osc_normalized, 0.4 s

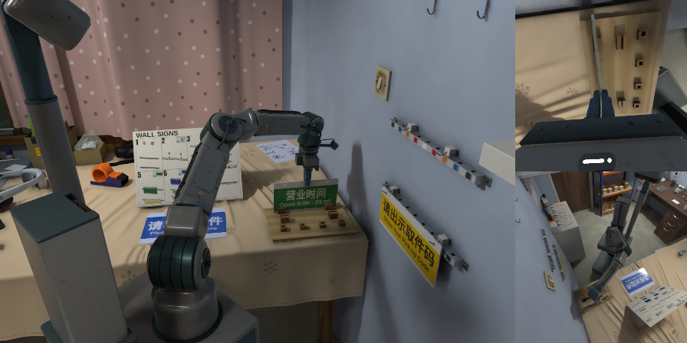R 699 136 141, 1 5 -100, -63 -78 -5, 3. Base. Camera -275 -578 763, 64 63 -43, 69 -72 -3

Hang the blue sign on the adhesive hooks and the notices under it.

[0.001, -0.005, 0.086, 0.000, 0.000, 0.000, 1.00, 0.000, 0.000, 0.000]
